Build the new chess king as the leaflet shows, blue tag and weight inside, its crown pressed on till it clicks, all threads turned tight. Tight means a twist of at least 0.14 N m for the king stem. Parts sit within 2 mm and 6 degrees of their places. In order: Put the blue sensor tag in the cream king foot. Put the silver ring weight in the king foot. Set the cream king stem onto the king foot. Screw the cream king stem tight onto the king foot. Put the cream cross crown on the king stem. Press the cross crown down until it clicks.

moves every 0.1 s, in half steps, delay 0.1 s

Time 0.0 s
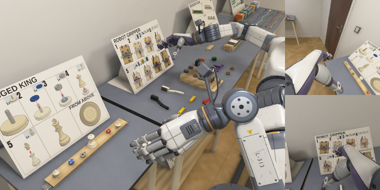C534 R532623523431566469448485584096t515488623i521606624m504606625r487607622l472604602e640610570 L506609365447567552569498573096t515512623i521394624m504394625r487393622l472396602e584641318

hold
R500498500 L500498500
R500490500e500490500 L500490500e500490500
R500480500e500480500 L500480500e500480500
R500470500e500470500 L500470500e502470500
R500464500e500462500 L500464500e502462500
R500454500e500456500 L500454500e498456500
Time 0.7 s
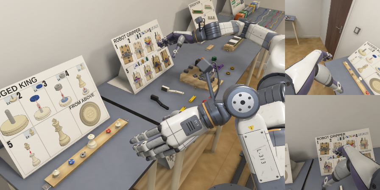C534 R532618523431566469448485584096t515488623i521606624m504606625r487607622l472604602e640605570 L506604365447567552569498573096t515512623i521394624m504394625r487393622l472396602e583635318

R500446500e500450500 L500446500e494450499
R500444500e500448500 L500444500e492448499
R500446500e500450500 L500448500e494450499
R500456500e500456500 L500454500e500456500
R500454500e500454500 L500454500e500454500
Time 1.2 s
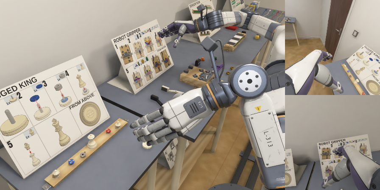C534 R532605523431566469448485584096t515488623i521606624m504606625r487607622l472604602e640592570 L506591365447567552569498573096t515512623i521394624m504394625r487393622l472396602e582623318

R500458500e500456500 L500456500e502456500
R500454500e500454500 L500454500e500456500
R500456500e500454500 L500454500e500454500
R500454500e500454500 L500456500e502454500
R500458500e500458500 L500458500e502456500
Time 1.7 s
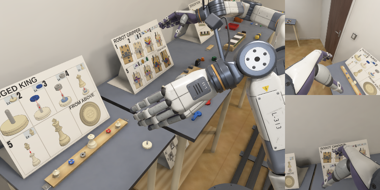C534 R532594523431566469448485584096t515488623i521606624m504606625r487607622l472604602e640581570 L506580365447567552569498573096t515512623i521394624m504394625r487393622l472396602e582611318

R500456500e500456500 L500456500e500456500
R500456500e500456500 L500456500e500456500
R500458500e500456500 L500458500e500458500
R500460500e500460500 L500460500e500460500
R500460500e500462500 L500460500e500460500
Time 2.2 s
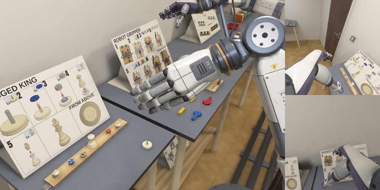C534 R532583523431566469448485584096t515488623i521606624m504606625r487607622l472604602e640570570 L506569365447567552569498573096t515512623i521394624m504394625r487393622l472396602e582601318

R500458500e500460500 L500458500e500458500
R500460500e500458500 L500460500e502460500
R500460500e500458500 L500460500e500460500
R500458500e500460500 L500460500e500460500
R500460500e500460500 L500460500e500460500
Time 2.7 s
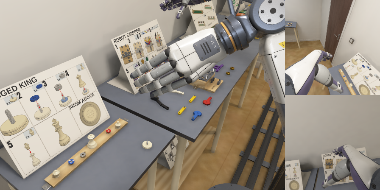C534 R532573522431566469448485584096t515488623i521606624m504606625r487607622l472604602e640560570 L506559365447567552569498573096t515512623i521394624m504394625r487393622l472396602e582590318

R500460500e500460500 L500460500e500460500
R500460500e502460500 L500460500e500460500
R500460500e502460500 L500460500e500460502
R500462500e502460500 L500460500e504460502
R500466500e502460500 L500464500e510460501
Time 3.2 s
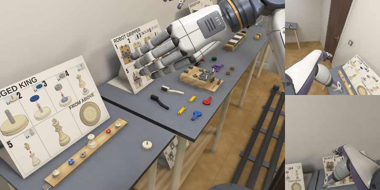C534 R532563523431566469448485584096t515488623i521606624m504606625r487607622l472604602e640550570 L506549365447567552569498573096t515512623i521394624m504394625r487393622l472396602e582580318

R500472500e502466500 L500472500e510468501
R500482500e502478500 L500482500e506480499
R500490500 L500492500
hold
hold
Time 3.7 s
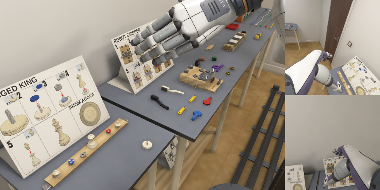C534 R532558523431566469448485584096t515488623i521606624m504606625r487607622l472604602e640545570 L507544365447567552569498573096t515512623i521394624m504394625r487393622l472396602e584576318

hold
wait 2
R500500500 Li499500500m500507500r500502500
Li497500500m500533494r500520501l501508504
Li495500500m501555473r501551487l503537506
Li495500500m502550457r502562458l507561486
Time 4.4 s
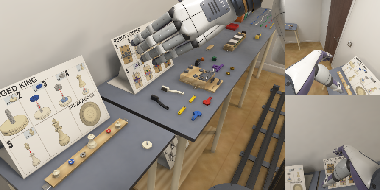C534 R532558523431566469448485584096t515488623i521606624m504606625r487607622l472604602e640545570 L506544365447567552569498573092t515512623i519394624m504417623r487406623l472401605e584576318

Lm502527461r502542447l506553460
Lr502515463l505526456
Lm500502493r501501486l501504474
Lm500501494l500500492
Lr500500498l500500498
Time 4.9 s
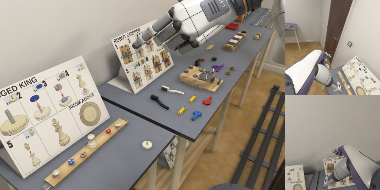C534 R532558523431566469448485584096t515488623i521606624m504606625r487607622l472604602e640545570 L506544365447567552569498573072t515512623i515395624m506456578r490460570l479461564e584576318

Lm500500497r500500498l500500498
Lr500500498
L498504502t500495502i500510502r500499498l500500497
L491522507500496500500t500488502i500517502
L481544512500492500500t500489501i500516501r500500499
L470570520500488498500t500488500i500511500
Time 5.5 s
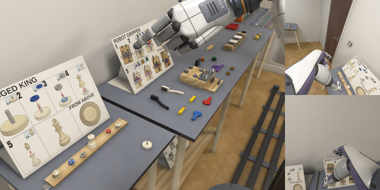C534 R532558523431566469448485584096t515488623i521606624m504606625r487607622l472604602e640545570 L505546366446567551568498574057t515504625i515408626m506456574r490459566l479461560e585577318

L463586525500484498500t500490500i500511500
L457598529498482498500t500489500i500512500e511492495
L457602531498482500500t500489500i500511500e500484496
L457602531498482500500t500490500i500505500e482498502
L455602529500480500500t500491500i500505500e463510510
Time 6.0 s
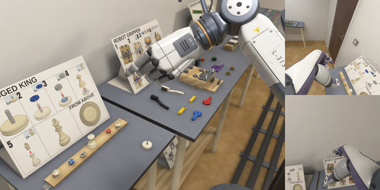C534 R532558523431566469448485584096t515488623i521606624m504606625r487607622l472604602e640545570 L495569372441568543557498582032t515488625i515425626m506456574r490460566l479461560e586576318

L455602529500480498500t499500500i500502500
L455602531500482498500t500495499i501511498m500500499r500500499l500499499
L455602531498482498500t500496500i500502500m501500500r499500500e430476508
L455602531500482498500m500500501e417470516
L459598529500482498500t500493499i500503499m500499500e414468520
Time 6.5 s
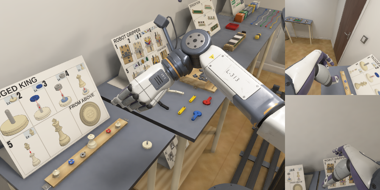C534 R532557523431566469448485584096t515488623i521606624m504606625r487607622l472604602e640545570 L484595380435569532543499590021t515480624i516431625m506457574r490460566l478461559e570573321

L461594527500482496500t500499500i499498500m499500500l501500501e417482530
L462590523498484496500r501500500e436522542
L460592523498484498500e469582558
L461598529500484498500i500499500
L460600533500482498500
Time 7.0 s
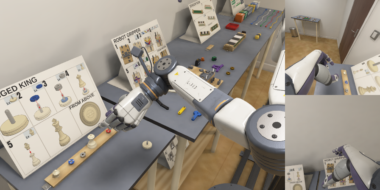C534 R532558523431566469448485584096t515488623i521606624m504606625r487607622l472604602e640545570 L473618385432570521528499596020t515478625i515429625m506456574r490460566l479461560e557584333

L458602533500482498500m501500500
L458606533500482498500
L458606533500482498500e483566593
L458606533498482498500e479554597
L457600531498482498500e479544599
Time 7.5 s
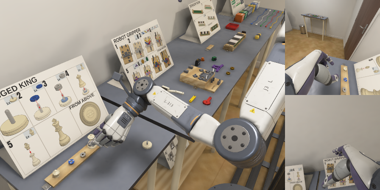C534 R532558523431566469448485584096t515488623i521606624m504606625r487607622l472604602e640545570 L462643393430571510513499599021t515478625i515429625m507456574r490460566l479461560e553603356

L459598529500484498500e480538603
L465588524500486498500e481526593
L474572519500488498500
L485546512500492498500
L495522505
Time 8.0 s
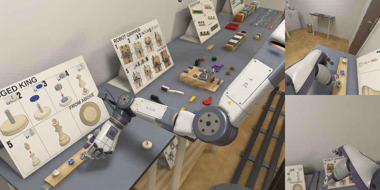C534 R532558523431566469448485584096t515488623i521606624m504606625r487607622l472604602e640545570 L453664399430572500501500600021t515478625i515429625m507456574r490460566l479461560e548609377

hold
hold
hold
L484514498
L465526496502498500500
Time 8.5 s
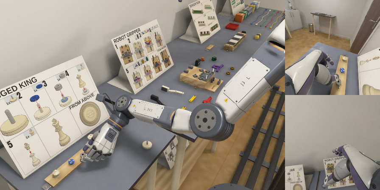C534 R532557522431566469448485584096t515488623i521606624m504606625r487607622l472604602e640545570 L452666399430572500500500600021t515478625i515429625m507456574r490460566l479461560e548609379

L453536497
L453536497
L464530498
L476520499
L490510499
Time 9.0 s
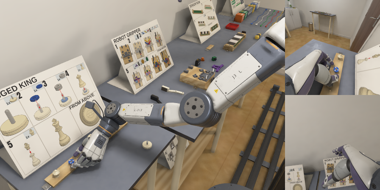C534 R532558523431566469448485584096t515488623i521606624m504606625r487607622l472604602e640545570 L442674399431572500499499600021t515478625i515429625m507456574r490460566l479461560e541605391

hold
hold
R500500500
hold
Lt499488500i500511500
